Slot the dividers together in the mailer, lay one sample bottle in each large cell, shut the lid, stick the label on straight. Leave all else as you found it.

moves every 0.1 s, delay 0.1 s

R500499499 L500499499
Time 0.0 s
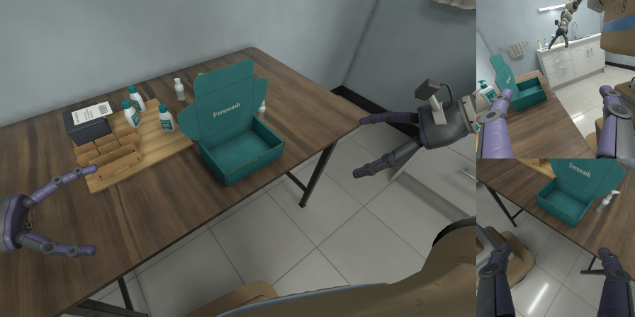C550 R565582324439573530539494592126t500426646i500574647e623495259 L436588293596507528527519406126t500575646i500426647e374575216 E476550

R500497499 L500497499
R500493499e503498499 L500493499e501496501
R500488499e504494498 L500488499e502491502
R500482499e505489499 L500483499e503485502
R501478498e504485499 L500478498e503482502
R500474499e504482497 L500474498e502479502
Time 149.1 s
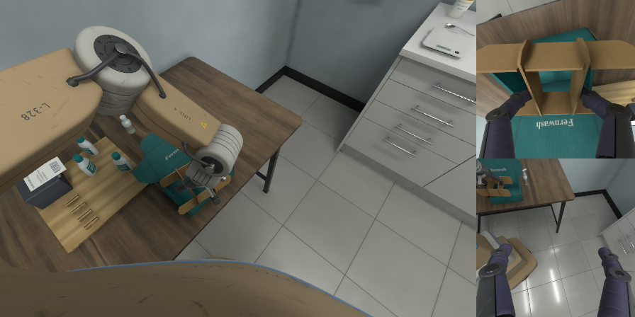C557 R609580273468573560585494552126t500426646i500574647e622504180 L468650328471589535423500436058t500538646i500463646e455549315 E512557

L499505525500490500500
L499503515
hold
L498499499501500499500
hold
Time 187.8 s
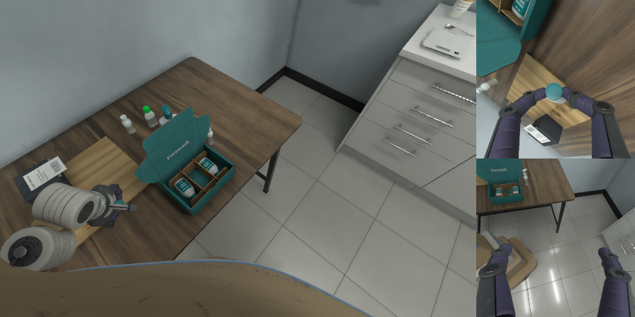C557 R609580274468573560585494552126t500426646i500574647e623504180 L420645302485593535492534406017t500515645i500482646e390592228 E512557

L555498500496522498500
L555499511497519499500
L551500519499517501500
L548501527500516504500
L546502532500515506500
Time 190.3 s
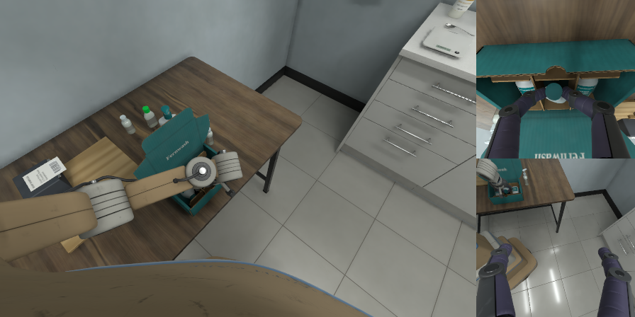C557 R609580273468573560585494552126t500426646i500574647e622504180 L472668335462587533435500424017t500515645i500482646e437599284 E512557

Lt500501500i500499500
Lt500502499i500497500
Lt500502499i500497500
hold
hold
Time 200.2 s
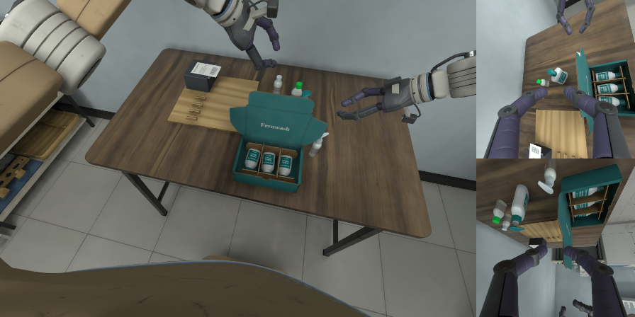C557 R573606355438569536450500414023t500480646i500520647e616540273 L522576368564572526481547414024t500520646i500480647e439542318 E512557

R499522498e496526504 L499522498e504525500
R498519498e496525504 L499519498e505522500
R499513498e497521503 L499514498e505518500
R499506498e497514503 L499507498e505511500
hold
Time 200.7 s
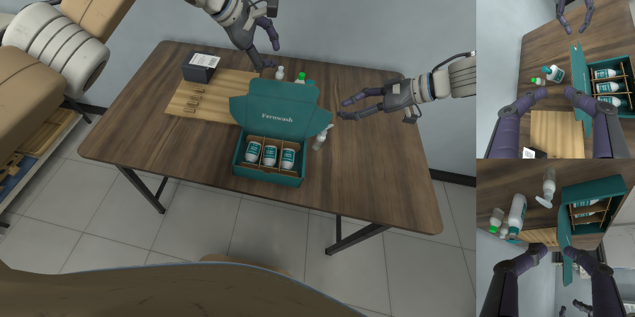C557 R573605354438569536450500414023t500480646i500520647e616542272 L522575368564572526481547414024t500520646i500480647e440543318 E512557

hold
hold
hold
L500509497
L501519494e495511499
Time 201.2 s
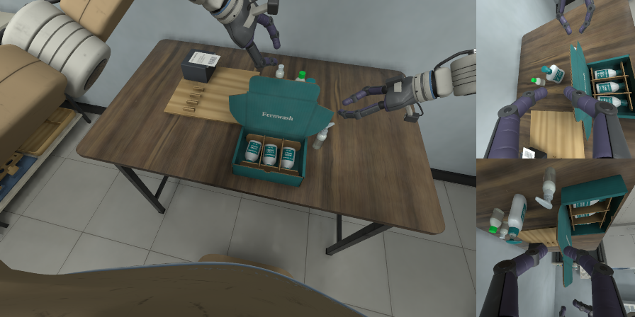C557 R573604354438569536450500414023t500480646i500520647e616542272 L522574368564572526481548414024t500520646i500480647e441544318 E512557

L503526493
L503527493501501499500
L502526494
L500523496
L499520498
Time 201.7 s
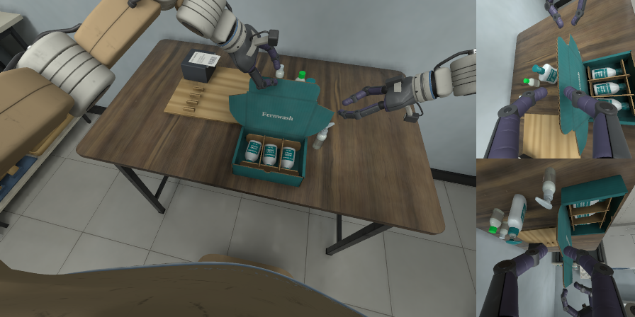C557 R573604354438569536450500414023t500480646i500520647e616542272 L524588366565572526481548415024t500520646i500480647e438552317 E512557

L499518499
L499511499
hold
hold
Lt500495500i500506500
hold
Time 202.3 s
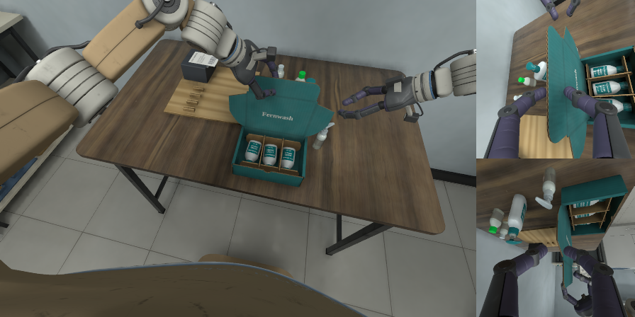C557 R573604354438569536450500414023t500480646i500520647e616542272 L524595366565572526481548415024t500520646i500480647e438557315 E512557

Lt500495500i500506500
Lt500495500i500506500
Lt500495500i500506500
Lt500495500i500506500
Lt500495500i500506500
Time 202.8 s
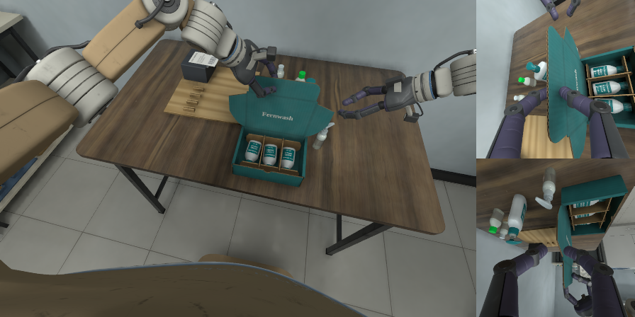C557 R573605354438569536450500414023t500480646i500520647e616542272 L524594366565572526481548415007t500512646i500488647e438557315 E512557

Lt500495500i500506500
Lt500495498i500508496
Lt500487493i500521488
Lt500480488i500531479
Lt500478487i500532478
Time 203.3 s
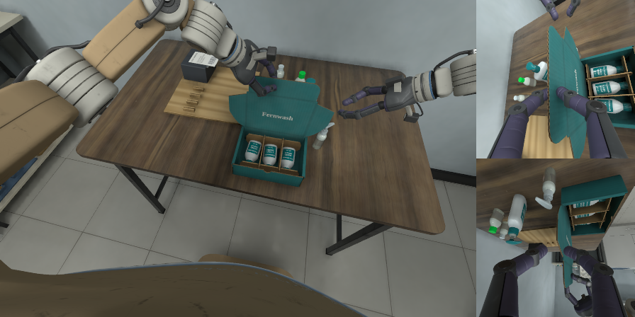C557 R573605354438569536450500414023t500480646i500520647e616542272 L524595366565572526481548414000t500508646i500493647e438557315 E512557

Li500533479
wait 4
L498497499
hold
hold
hold
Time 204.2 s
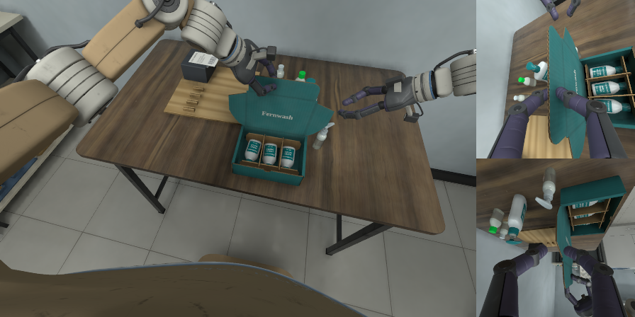C557 R573605354438569536450500414023t500480646i500520647e616542272 L524594366565572526481548414000t500507645i500493646e438557315 E512557

L498499496505500499500
L498500495510500498500
L497500493514500497500
L497501492516500496500
L497502491518500496500
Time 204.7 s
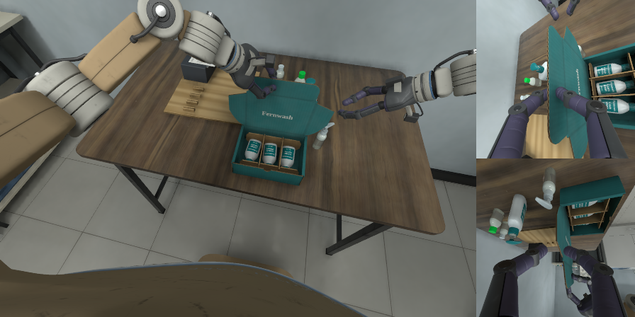C557 R573605354438569536450500414023t500480646i500520647e616542272 L523595364567566536482560422000t500507645i500493647e430566312 E512557

L497502491518500496500
L497503490519500495500
L497505489519500495500
L497508488519500495500e480524479
L497511488518500496500
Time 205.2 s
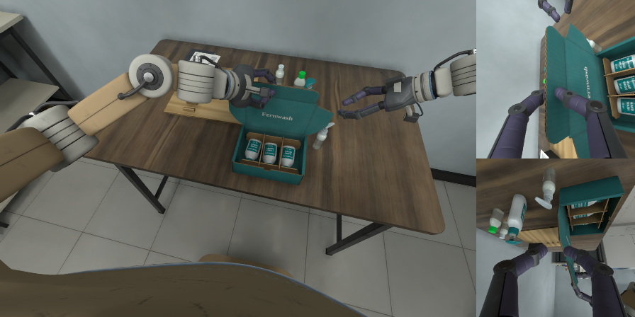C557 R573604354438569536450500414023t500480646i500520647e616542272 L523596361571548552487581443000t500506645i500492647e421577305 E512557

L497515489518500496500t500481490i500535477
L497519490518500497500
L497523492519499497500
L498524494519499497500t500487493i500537476
L498526497519499497500t500486491
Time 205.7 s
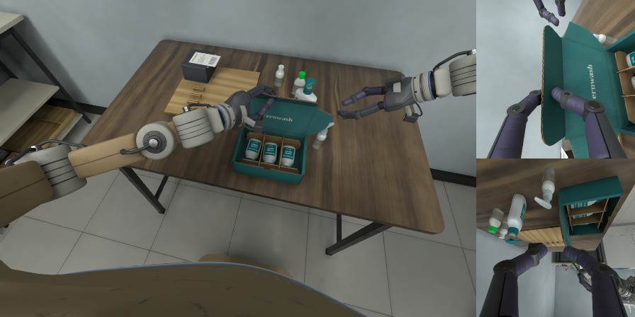C557 R573605355438569536450500414023t500480646i500520647e616543274 L522600356574523563495596471000t500501643i500489648e416588295 E512557

L498523500518499498500
L498519500515499498500t500483489i500536478
L498515500511500499500t500487492i500528485
L498507499502500501500t500495497i500510496
L498499499493500502500t500501500i500499500
